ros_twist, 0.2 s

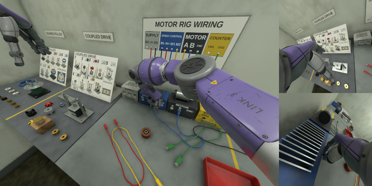R 575 -173 47, -1 1 -100, -64 -77 0, 5, tips 11 38 123, 21 59 125, 1 57 124, -10 41 61. L 541 252 364, 0 0 -100, -100 0 0, 96, tips 15 12 123, 21 -106 124, 4 -106 125, -13 -107 122. Base. Camera 181 -15 444, 79 -15 -59, -18 -98 0

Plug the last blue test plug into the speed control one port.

right_twist: {linear: {x: 0.022, y: -0.012, z: 0.001}, angular: {x: 0.00, y: 0.00, z: 0.00}}
right_gripper: {position: 0.000}
right_thumb: {thumb_x: -0.005, thumb_y: -0.004, thumb_z: 0.003}
right_index: {index_x: 0.000, index_y: 0.000, index_z: 0.000}
right_middle: {middle_x: 0.004, middle_y: 0.006, middle_z: 0.002}
right_ring: {ring_x: 0.000, ring_y: 0.003, ring_z: -0.008}
left_twist: {linear: {x: 0.000, y: 0.000, z: 0.000}, angular: {x: 0.00, y: 0.00, z: 0.00}}
left_gripper: {position: 0.096}
left_thumb: {thumb_x: 0.000, thumb_y: 0.000, thumb_z: 0.000}
left_index: {index_x: 0.000, index_y: 0.000, index_z: 0.000}
left_middle: {middle_x: 0.000, middle_y: 0.000, middle_z: 0.000}
left_ring: {ring_x: 0.000, ring_y: 0.000, ring_z: 0.000}
cmd_vel: {linear: {x: -0.001, y: 0.001}, angular: {z: 0.00}}
